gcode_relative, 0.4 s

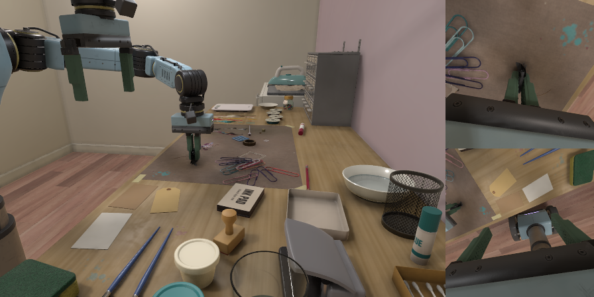R 450 69 249, 0 0 -100, 0 -100 0, 110. L 481 339 26, 0 0 -100, -98 -21 0, 7. Camera 843 -338 312, -35 88 -33, 93 37 -2

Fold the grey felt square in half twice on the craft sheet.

T2 G91 G1 X0.0 Y0.0 Z0.0 A0.0 B0.0 C0.0 S44.3
